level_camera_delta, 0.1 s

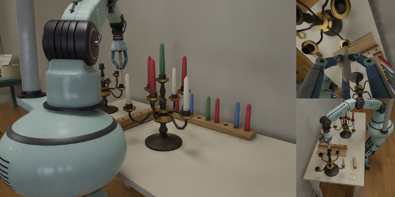R -166 165 1309, 1 100 0, 96 -1 -29, 14, tips 0 -14 146, 15 8 147, -13 8 147. Base. Camera 1172, -1 26 96, 100 3 0

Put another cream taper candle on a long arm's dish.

R499503502500500500486t500510495i486493493m515494492 B500500500
